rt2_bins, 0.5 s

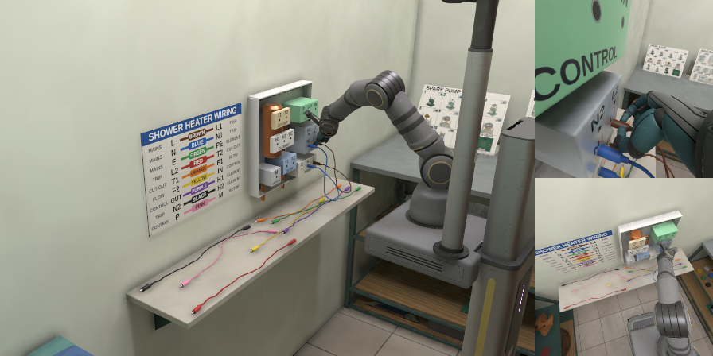R 583 -171 224, 59 -1 -81, -2 -100 -1, 2, tips 12 29 90, 16 48 93, 5 38 53. Base. Camera -470 1410 835, 59 -72 -37, -77 -63 1

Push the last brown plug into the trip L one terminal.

0 121 128 141 128 128 128 223 127 123 128 127 133 128 128 128 128 128 128 128
